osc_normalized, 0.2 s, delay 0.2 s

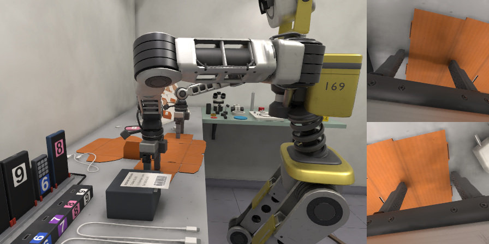R 472 -338 14, 0 4 -100, 11 -99 -4, 90. L 424 127 14, 1 -4 -100, 11 -99 4, 90. Base. Camera 140 786 354, 26 -94 -23, -96 -28 2

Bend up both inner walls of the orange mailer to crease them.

[0.000, 0.032, 0.009, 0.000, 0.000, 0.000, -0.64, 0.007, -0.056, 0.007, 0.010, 0.000, 0.000, -0.63, 0.000, 0.000, 0.000]
